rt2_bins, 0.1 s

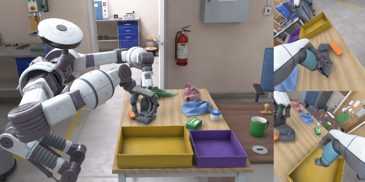R 616 -284 164, 0 0 -100, 94 33 0, 50, tips 21 23 153, 30 93 154, 6 94 154. L 633 48 95, -1 9 -100, -17 98 9, 0, tips 19 -46 153, 32 -61 154, 6 -63 153. Base. Camera 621 -1490 757, -3 93 -37, 100 2 -3

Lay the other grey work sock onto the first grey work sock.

0 128 128 128 128 128 128 147 128 128 128 128 128 128 128 128 128 128 124 128 126 128 125 255 128 128 128 128 128 128 128 128 128 128 128 128
